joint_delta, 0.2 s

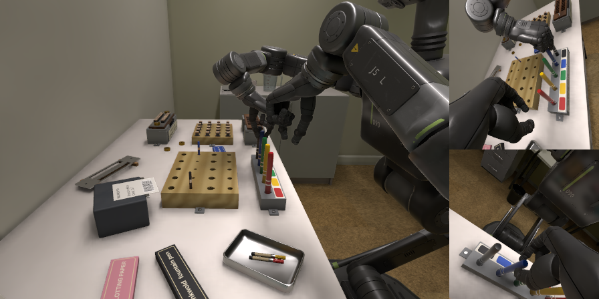R joints 111 26 -97 89 133 -105 -114, 411 -105 143, 0 0 -100, -100 0 0, 3, tips 15 34 125, 16 60 125, 6 45 63, -10 43 56, -22 42 51. L joints 89 54 -49 129 94 -84 20, 388 135 223, 0 0 -100, -58 81 0, 6, tips 15 -32 124, 16 -62 125, 6 -44 74, -10 -40 66, -21 -39 59. Torso joints 180. Base. Camera 522 641 402, 1 -92 -39, -100 -1 1

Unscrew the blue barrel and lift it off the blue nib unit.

R511583485547535650699502t500498500i500502500m500500500r500500500l500500500 L498501499500499501499501t500500500i500499500r500500500l500500500 T501 B500500500
